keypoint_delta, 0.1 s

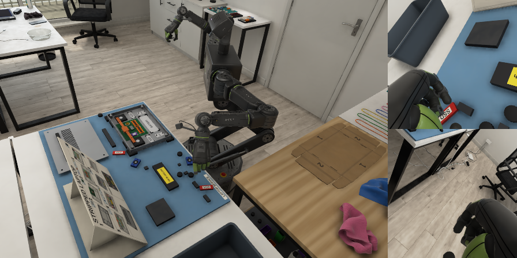R -108 747 1892, 0 100 0, -72 0 -70, 17, tips 17 24 107, 17 70 108, 7 43 74, -10 40 66, -21 39 59. L 72 873 780, 0 100 0, 2 0 100, 17, tips 17 -24 107, 17 -69 108, 6 -44 75, -10 -40 66, -21 -39 60. Base. Camera 954, 5 64 77, 100 -7 0

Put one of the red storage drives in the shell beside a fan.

R500500500503500503497500497t500500501i501499500m500500499r500500499l501500499 L542513468497500493505500502t500499500i500500500m500500500r500500500l500500500 B500500500
